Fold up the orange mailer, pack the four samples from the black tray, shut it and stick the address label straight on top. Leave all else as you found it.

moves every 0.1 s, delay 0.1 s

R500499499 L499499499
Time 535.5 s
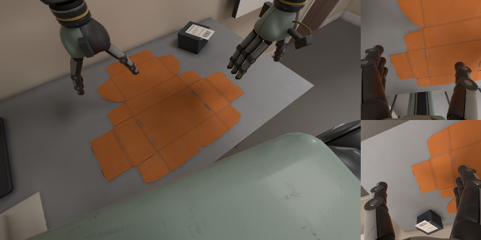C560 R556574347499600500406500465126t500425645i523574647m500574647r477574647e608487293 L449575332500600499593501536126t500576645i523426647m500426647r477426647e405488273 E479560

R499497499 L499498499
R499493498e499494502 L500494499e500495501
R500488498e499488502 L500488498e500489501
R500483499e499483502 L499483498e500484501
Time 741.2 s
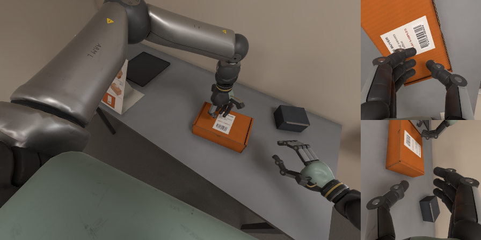C555 R589624310465536586522413545049t500466645i523533647m500533647r477533646e636558186 L539633361505600496420501440021t500520645i523481647m500482647r477482646e468532346 E524554

R500496499 L471474526494494496500t500512500i500489500m500489500r500489500
R499496499 L472475524495494496500
R499496499 L474477522496495496500e478491500
L482486514497497497500e488493499
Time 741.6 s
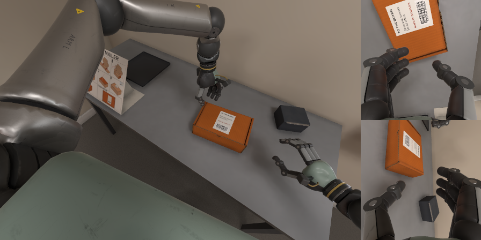C555 R589622310465536586523413545059t500461645i523538647m500537647r477538646e636556185 L526621373513598487427501432048t500533645i523468647m500468647r477468647e452528348 E524554

L490493507498498499500
R499499500 L496498502
hold
R499499499 L499499499
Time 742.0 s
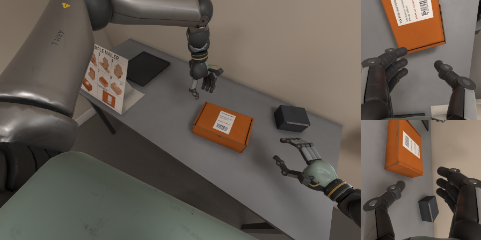C555 R589622310465536586522413545059t500461645i523538647m500537647r477538646e636556185 L523618376515598485429500430050t500535645i523467647m500467647r477467647e451527347 E524554

hold
hold
hold
hold
L500500500
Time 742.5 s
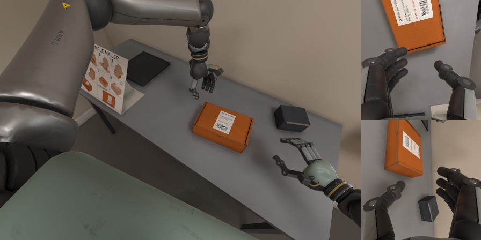C555 R589622310465536586522413545059t500461645i523538647m500537647r477538646e636556185 L522618376514598485429500430050t500535645i523467647m500467647r477467647e451526347 E524554

hold
hold
hold
hold
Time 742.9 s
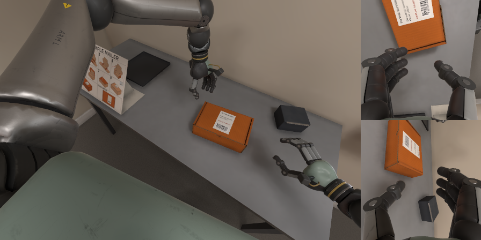C555 R589622310465536586522413545059t500461645i523538647m500537647r477538646e636556185 L523618376514598485429500430050t500535645i523467647m500467647r477467647e451527347 E524554

hold
hold
hold
hold
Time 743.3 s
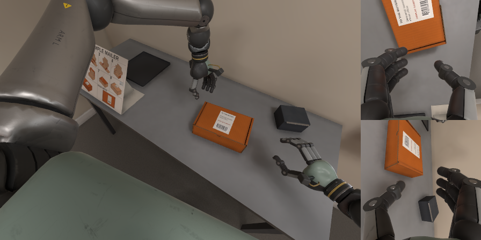C555 R589622310465536586522413545059t500461645i523538647m500537647r477538646e636556185 L523618376514598485429500430050t500535645i523467647m500467647r477467647e451527347 E524554

hold
hold
hold
hold
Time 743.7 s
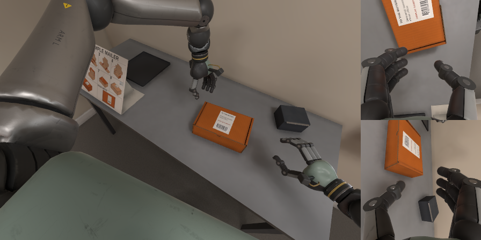C555 R589622310465536586522413545059t500461645i523538647m500537647r477538646e636556185 L523618376514598485429500430050t500535645i523467647m500467647r477467647e451527347 E524554

done
